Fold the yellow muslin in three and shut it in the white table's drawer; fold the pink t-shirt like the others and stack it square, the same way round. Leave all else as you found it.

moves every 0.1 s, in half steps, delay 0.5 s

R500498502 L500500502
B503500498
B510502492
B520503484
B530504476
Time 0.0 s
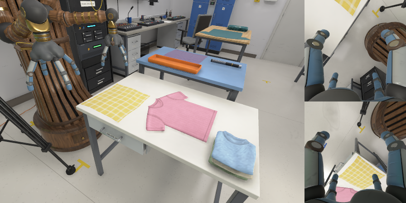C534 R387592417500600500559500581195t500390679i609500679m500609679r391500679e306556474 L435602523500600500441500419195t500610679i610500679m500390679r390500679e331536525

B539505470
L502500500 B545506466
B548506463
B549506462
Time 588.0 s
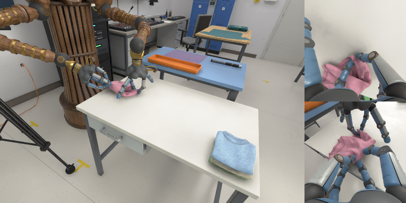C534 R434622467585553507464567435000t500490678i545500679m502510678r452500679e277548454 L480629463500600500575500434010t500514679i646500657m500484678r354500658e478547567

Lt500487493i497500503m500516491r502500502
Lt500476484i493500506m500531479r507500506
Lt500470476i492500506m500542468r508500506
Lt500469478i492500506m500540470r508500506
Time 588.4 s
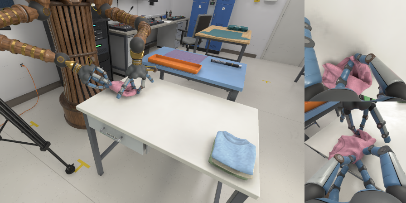C534 R434622467585553507464567435000t500490678i545500679m502510678r452500679e277548454 L480629463500600500575500434002t500510680i646500657m500488679r354500658e478547567

Li492500506r508500506
Li492500505r508500505
Li492500505r508500505
Li492500505r508500505
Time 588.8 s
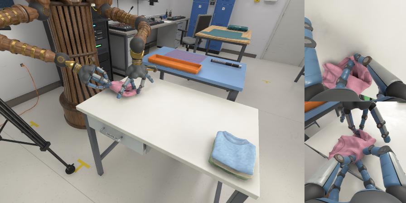C534 R434623467585553507464567435000t500490678i545500679m502510678r452500679e277548454 L480629463500600500575500434000t500508681i643500660m500489680r357500660e478547567

Li492500505r508500505
Li491500505r509500505
L496496503i491500504r509500504
L495490505i493500503r507500503
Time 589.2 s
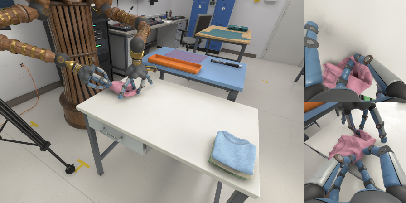C534 R434622467585553507464567435000t500490678i545500679m502510678r452500679e277548454 L480629463500600500575500434000t500509681i633500668m500490679r367500668e478547567

L493480507r504500502
L491470507e503482504
L487470510497500496500
L485474512497498492500
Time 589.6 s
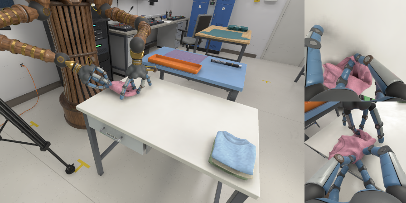C534 R434622467585553507464567435000t500490678i545500679m502510678r452500679e277548454 L480629463500600500575500434000t500509681i623500674m500490679r377500674e478547567

L488480514495494491500
L488482514492494489500
L486486516492494487500
L488490514492494487500
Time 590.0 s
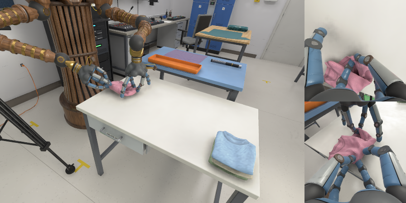C534 R434623467585553507464567435000t500490678i545500679m502510678r452500679e277548454 L479625464500600500575500434000t500509681i616500677m500490679r384500677e480544569

L490494514492494487500
L490496514492496487500
L487498512492496487500
L489500512492496487500e505490505
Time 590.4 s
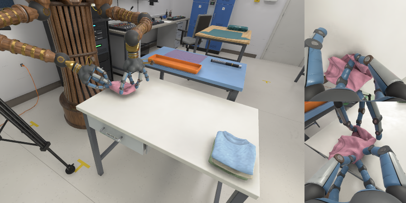C534 R434622467585553507464567435000t500490678i545500679m502510678r452500679e277548454 L477621467508600495577491437000t500509681i616500677m500490679r384500677e484540573

L489502512490496487500
L489500510490496487500
L489502510492496487500
L489502512492496485500
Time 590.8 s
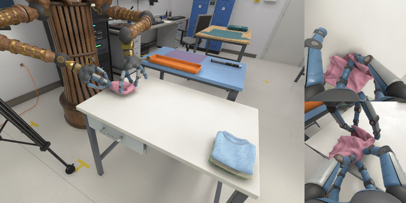C534 R434622467585553507464567435000t500490678i545500679m502510678r452500679e277548454 L475620469518598490578479441000t500509681i616500677m500490679r384500677e487538578

L489504512490496485500
L489504512490496487500
L489506510492496487500
L491508509492498487500
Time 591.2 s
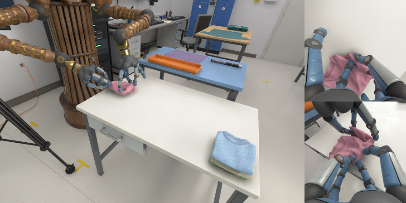C534 R434622467585553507464567435000t500490678i545500679m502510678r452500679e277548454 L474620471529594484577467446000t500509681i616500677m500491679r384500677e488536580

L491508509492498489500
L491506507493498491500e497500496
L493504505495500493500
L496502503497500494500
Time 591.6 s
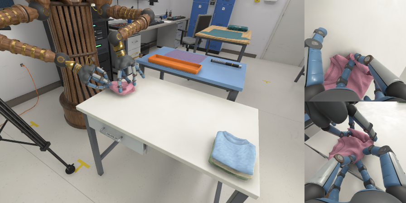C534 R434622467585553507464567435000t500490678i545500679m502510678r452500679e277548454 L472621473539590478575455451000t500509682i616500677m500491679r384500677e489535581

hold
hold
hold
L496498503
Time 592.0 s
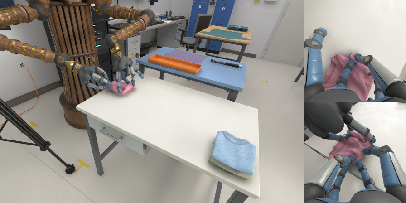C534 R434623467585553507464567435000t500490678i545500679m502510678r452500679e277548454 L471623475547584474572446455000t500509682i616500677m500491679r384500677e488535580

hold
hold
L498498500
Lt500469478i501500500m500536472r499500500
Lt500481486i510500495m500523483r490500495
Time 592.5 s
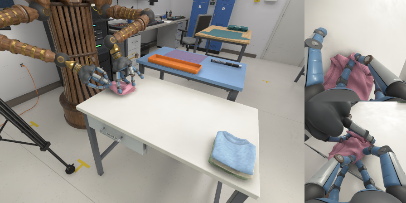C534 R434623467585553507464567435000t500490678i545500679m502510678r452500679e277548454 L471623475549583473570444456000t500509682i616500677m500491679r384500677e488535580

Lt500500494i517500491m500502495r480500488
Lt500513500i522500487m500489500r478500487
Lt500511499i519500487m499486502r481500487
Lt500509500i512500490m499487503r488500491
Lt500502499m500495502
Li505500496
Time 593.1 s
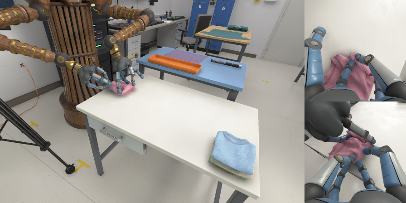C534 R434623467585553507464567435000t500490678i545500679m502510678r452500679e277548454 L471624475549583473570444456000t500510681i622500674m501491678r378500674e488535580

Lt500499500i505500496r499500499
hold
Li503500497
hold
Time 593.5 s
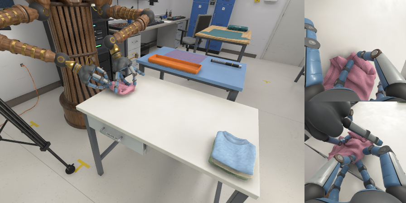C534 R434623467585553507464567435000t500490678i545500679m502510678r452500679e277548454 L471624475549583473570444456023t500522679i642500662m500479678r356500659e488535580

L496496501r498500498
L492488503m500500499
L487480508
L481468511
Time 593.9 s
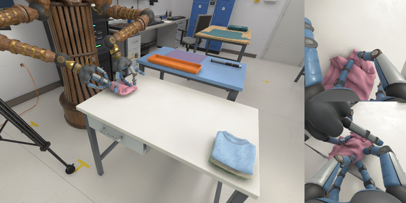C534 R434623467585553507464567435000t500490678i545500679m502510678r452500679e277548454 L471624475549583473570444456022t500521679i645500659m500479679r355500659e488535580

L479462511
L481468511503498504500m500500501
L489478510505498509500
L497484508506496515500
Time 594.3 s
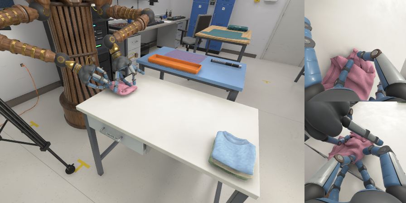C534 R434623467585553507464567435000t500490678i545500679m502510678r452500679e277548454 L470622476549583473570444456022t500521679i646500658m500480679r356500659e488535580

L501486510508496517500
L504488514509496519500
L504490516509496519500
L508492515509496519500
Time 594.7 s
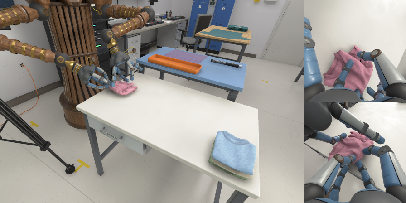C534 R434622467585553507464567435000t500490678i545500679m502510678r452500679e277548454 L466616478547584474572446456022t500521679i646500658m500479679r356500659e488531581

L506494515509496519500e508508513
L506496513510496517500e505508509
L506496511510496517500e503514504
Re506496497 L505500509509496519500e502516502
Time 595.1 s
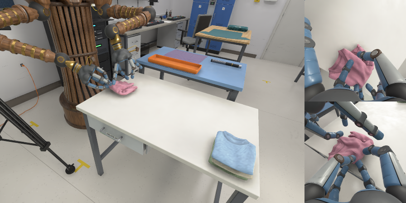C534 R434623467585553507464567435000t500490678i545500679m502510678r452500679e277548454 L467613481536591480580459455022t500521679i646500658m500479679r356500659e490531584

L505504507509494519500
L505510505510494517500
L505512505508494517500
L503514506508494515500
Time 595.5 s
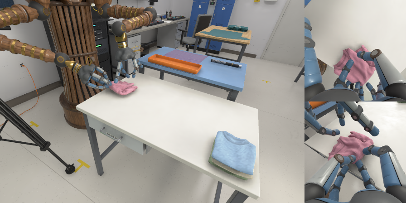C534 R434622467585553507464567435000t500490678i545500679m502510678r452500679e277548454 L468613484523597488586474455022t500521679i646500658m500479679r356500659e492532588

L505512503508496511500
L500508502505498509500
L500504502
hold
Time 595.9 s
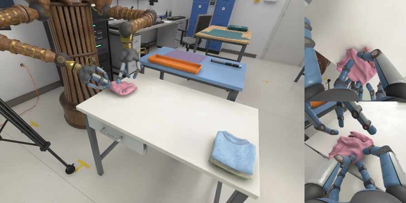C534 R434623467585553507463567435000t500490678i545500679m502510678r452500679e277548454 L469615485509599495590490458022t500521679i646500658m500479679r356500659e493536589

L498500500500500500500
hold
hold
L498500502500498500500
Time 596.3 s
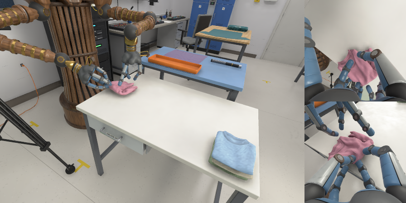C534 R434623467585553507463567435000t500490678i545500679m502510678r452500679e277548454 L470617486500600500592500460022t500521679i646500658m500479679r356500659e493540588

L498506502498496500500
L498512502496496503500
L499516504496494503500
L501518504494494503500
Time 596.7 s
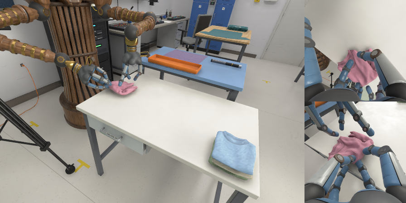C534 R434623467585553507464567435000t500490678i545500679m502510678r452500679e277548454 L470618486500600500592500460022t500521679i646500658m500479679r356500659e493540588

L503518504494494503500e503516510
L503518504494494503500e503514510
L499520504494494503500
L499520504494494503500
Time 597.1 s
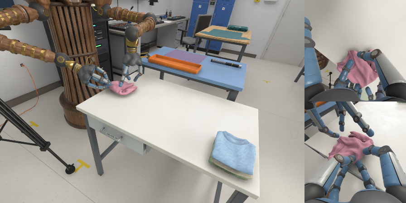C534 R434623467585553507464567435000t500490678i545500679m502510678r452500679e277548454 L470620486499600498593501463022t500521679i646500658m500479679r356500659e493542589

L501516504496494503500
L501512504496494503500
L498508502
hold
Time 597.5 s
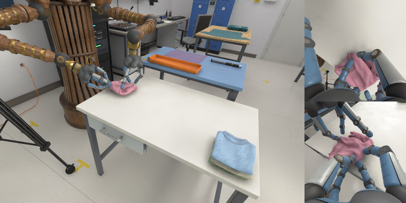C534 R434622467585553507464567435000t500490678i545500679m502510678r452500679e277547454 L471625487497600494594501467022t500521679i646500658m500479679r356500659e494545592

hold
Lm500499500
L498500500
hold
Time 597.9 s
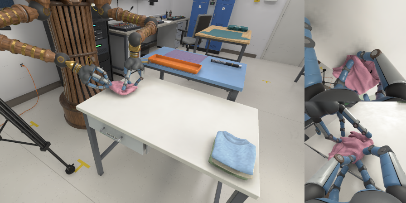C534 R434623467585553507464567435000t500490678i545500679m502510678r452500679e277547454 L471628487495599491596502471022t500521679i646500658m500479679r356500659e495549595

hold
Lt500495500m500504500r498500498
hold
Lt500495500m500504500
Lt500495500m500504500
Lt500495500m500504500
Lt500495500m500504500
Lt500495500m500504500
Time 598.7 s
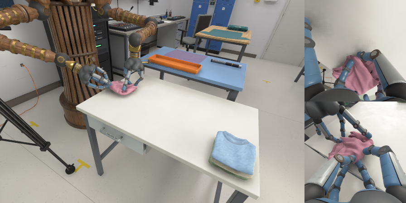C534 R434623467585553507464567435000t500490678i545500679m502510678r452500679e277547454 L471629487495599491596503471017t500518679i646500658m500481679r356500660e495549596

Lt500495500m500505500
Lt500494500m501505500
Lt500493500m501502499
Lt500491497m501509495
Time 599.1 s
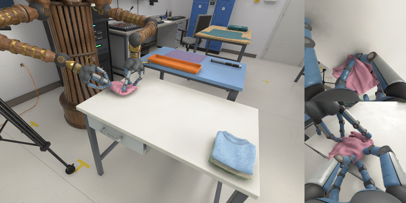C534 R434623467585553507464567435000t500490678i545500679m502510678r452500679e277547454 L471629487495599491596503471006t500512679i646500658m500486679r357500660e495549596

Lt500482489i495500505m501525485r501500500
Lt500474481i493500506m501538474r504500503
Lt500471478i492500506m501542469r507500505
Li492500506r506500504
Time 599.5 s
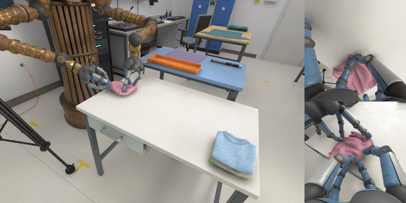C534 R434622467585553507464567435000t500490678i545500679m502510678r452500679e277547454 L471628487495599491596502471002t500509681i646500658m499487681r357500660e495549596

Li492500506r503500502
Li492500505r501500500
Li492500505
Li492500505
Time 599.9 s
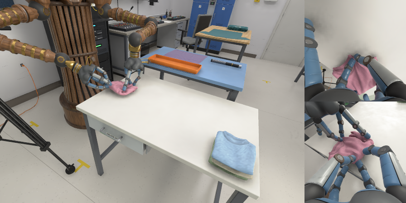C534 R434623467585553507464567435000t500490678i545500679m502510678r452500679e277547454 L471628487495599491596502471000t500508681i641500662m499488680r363500666e495549596

Li492500505r496500497
L498498500i491500505
L498496500
L496490501
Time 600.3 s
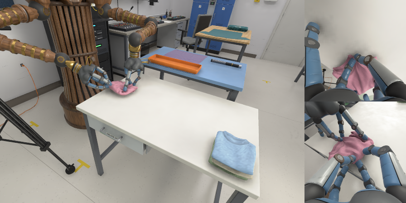C534 R434623467585553507464567435000t500490678i545500679m502510678r452500679e277547454 L471629487495599491596502471000t500508681i630500669m499489680r374500673e495549596

L496480501i494500503
L498472498i495500502
L497468496i496500502r494500496
L495462495500500502500e496482488
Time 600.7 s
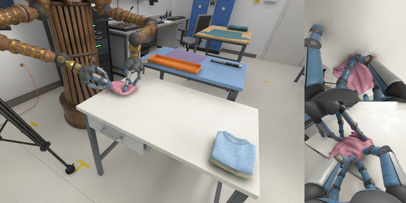C534 R434623467585553507464567435000t500490678i545500679m502510678r452500679e277547454 L471628487495600492596502471000t500508681i624500673m499489680r377500675e495549595

L497456494503504504500t500472480i498500501m501538472e496476488
L499456492503506506500t500477485i497500501m501530480r496500497
L500462488503506508500t500483490i496500501m501522487r497500498
L502470486505508507500t500484490i498500500m501521487r496500497
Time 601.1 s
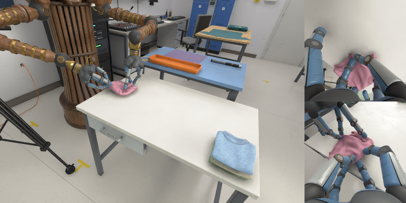C534 R434623467585553507464567435000t500490678i545500679m502510678r452500679e277547454 L471624487495599491596502471000t500508681i617500676m499489680r377500675e496548596

L504482485505510507500i501500500r494500496
L504492483503510510500i502500499
L506496483503510510500i502500499
L506496483505510509500
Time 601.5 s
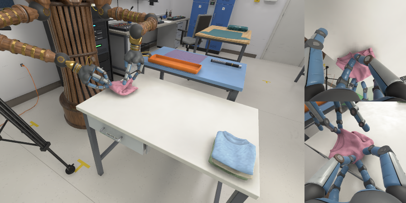C534 R434623467585553507464567435000t500490678i545500679m502510678r452500679e277548454 L471615485491599493595506469000t500508681i614500678m499489680r377500675e495543594

L504496483505510509500t500482490m501523486r494500496
L504498481503510510500
L504498481503510510500
L504500483503510510500t500484490m501522487
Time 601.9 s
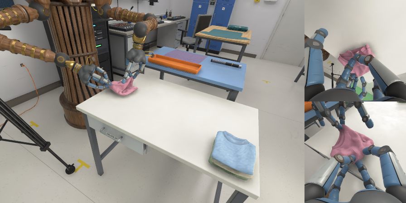C534 R434622467585553507463567435000t500490678i545500679m502510678r452500679e277547454 L472612482483599497591514462000t500509681i614500678m499489680r378500675e493543589

L502502484503508510500t500481488i501500500m501526484r494500496
L502504484503508510500t500482489m501524485
L502506484503510510500t500483490i500500501m501523486
L502508486503510508500i499500500m501524485
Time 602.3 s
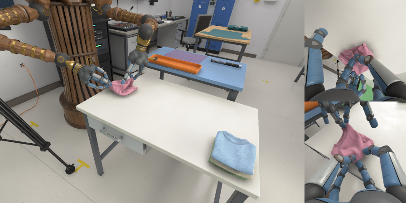C534 R434622467585553507463567435000t500490678i545500679m502510678r452500679e277548454 L474612478475597502586523455000t500508681i615500677m499488680r377500675e489544582

L500512486503510508500t500480487m501527482
L498512488503510510500t500477485m501531479
L499512490505508509500t500475484i501500500m501534476
L499512492505506507500t500473481m501537472
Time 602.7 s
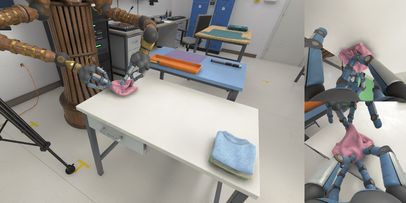C534 R434622467585553507463567435000t500490678i545500679m502510678r452500679e277548454 L475613474467594507581532450000t500508681i616500677m499488680r376500674e484546574

L497514494505506505500t500470479m501540469
L496512499503504504500t500472480i499500500m501538471
L494506501502502502500
L496502503502502500500t500476484i499500500m501533477r496500497
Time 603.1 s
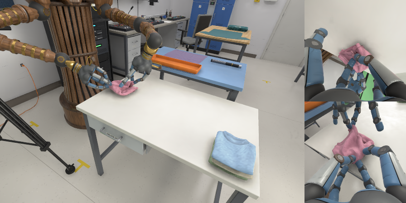C534 R434622467585553507463567435000t500490678i545500679m502510678r452500679e277548454 L475616471460591512573540445000t500508680i615500677m499488680r376500674e476548565

Lt500482489i498500501m501525484r497500498
Lt500484491i499500501m501522487r496500497
hold
Li501500500r494500496
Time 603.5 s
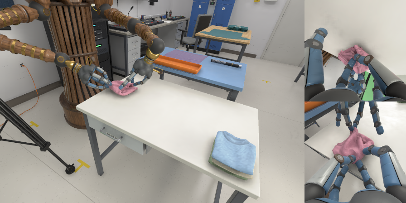C534 R434622467585553507463567435000t500490678i545500679m502510678r452500679e277547454 L476619470456588516569545444000t500508680i615500677m499489680r376500674e467549556

Li501500499
Li501500499
L495498507
hold
hold
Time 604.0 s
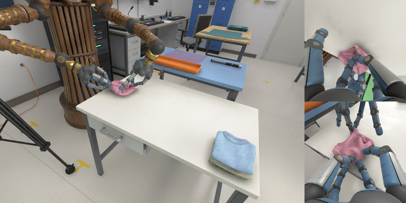C534 R434622467585553507463567435000t500490678i545500679m502510678r452500679e277547454 L476619470456588517569546443000t500508681i614500678m499488681r378500675e464549553

L493496505
hold
hold
L497496506
L497494508498500502500
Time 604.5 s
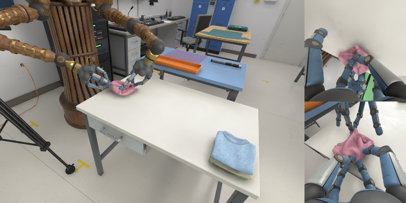C534 R434622467585553507463567435000t500490678i545500679m502510678r452500679e277547454 L476620470456588517569545443000t500508681i615500677m499488681r377500675e465549554

L499492510
L502490514496498503500
L500490514
L502494516496498503500t500483489m501524485e519498518
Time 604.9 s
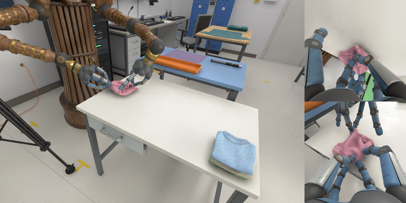C534 R434622467585553507463567435000t500490678i545500679m502510678r452500679e277547454 L476619470456588517569545443000t500508681i615500677m499488681r377500675e465549554

L500494514496500503500t500484490m501523486
L504494514496500503500t500483490m501524485
L502500514496498503500t500484491m501522487
L502502514496498503500
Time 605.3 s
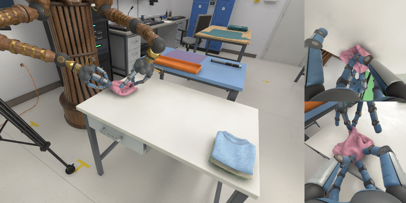C534 R434622467585553507464567435000t500490678i545500679m502510678r452500679e277547454 L477618472455588515569545443000t500508681i615500677m499488681r377500675e469549558

L502504512
L501506510498500502500
L501504510
L499502508498498500500
